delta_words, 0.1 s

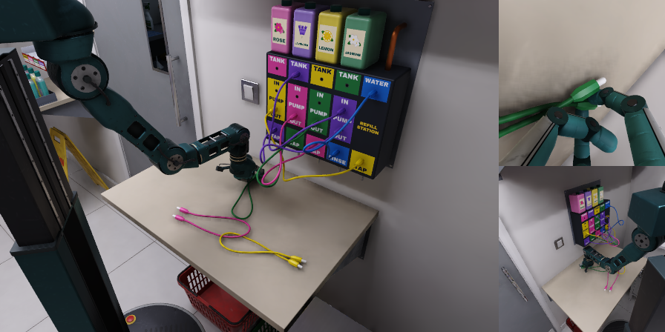R 1 804 1103, 39 80 46, 50 -60 62, 23, tips 0 29 106, 14 8 151, -12 7 149. Base. Camera 1713, -1 56 83, 100 2 0

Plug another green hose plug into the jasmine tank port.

R left 3 up 3 tipaway 0 close 15t500500499i478487484m521487485 B500500500
